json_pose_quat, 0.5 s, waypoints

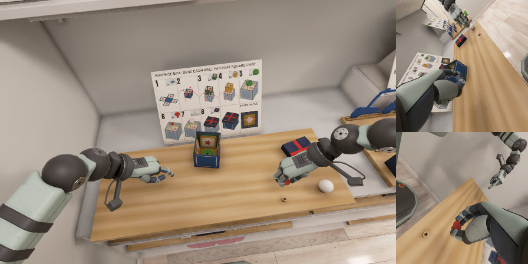R 383 -130 142, 1 0 -100, 0 100 0, 17, tips 13 24 104, 20 55 105, 5 54 106, -8 34 53. L 431 258 163, 0 0 -100, -42 91 0, 0, tips 28 -66 79, 24 -92 102, 4 -33 53, -8 -32 49. Base. Camera 165 133 715, 61 -4 -79, -12 -99 -5
{"right": {"position": [0.383, -0.130, 0.142], "rotation": [0.003, -0.001, 1.000, -0.002], "gripper": 0.017, "thumb": [0.013, 0.024, 0.104], "index": [0.020, 0.055, 0.105], "middle": [0.005, 0.054, 0.106], "ring": [-0.008, 0.034, 0.053]}, "left": {"position": [0.431, 0.258, 0.163], "rotation": [0.001, 0.217, -0.976, 0.000], "gripper": 0.000, "thumb": [0.028, -0.066, 0.079], "index": [0.024, -0.092, 0.102], "middle": [0.004, -0.033, 0.053], "ring": [-0.008, -0.032, 0.049]}, "base": [0.000, 0.000, 0.000]}

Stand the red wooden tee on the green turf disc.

{"right": {"position": [0.468, -0.038, 0.172], "rotation": [0.005, 0.228, 0.974, 0.000], "gripper": 0.014, "thumb": [0.013, 0.027, 0.104], "index": [0.020, 0.054, 0.105], "middle": [0.005, 0.052, 0.104], "ring": [-0.008, 0.034, 0.054]}, "left": {"ring": [-0.008, -0.032, 0.050]}}
